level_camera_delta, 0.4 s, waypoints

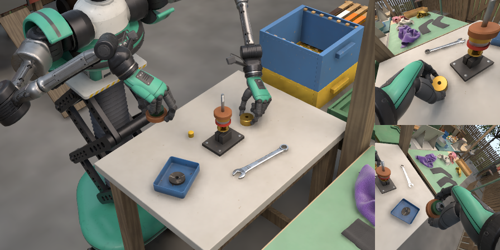R -127 825 1039, 0 100 1, 94 0 -34, 50, tips 16 13 125, 24 78 126, 6 78 126, -10 43 56, -22 42 51. L 142 1102 1342, -35 90 -24, -57 0 82, 26, tips 15 -18 124, 15 -73 125, 7 -44 72, -10 -40 64, -21 -39 58. Base. Camera 1941, -4 64 77, 100 6 0

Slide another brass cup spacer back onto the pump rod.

R500498501500499501486t501519497i499491499m500491498r500500500l500500500 L500465500500500500485t501482497i502518496m500500496r500500497l500499496 B500500500
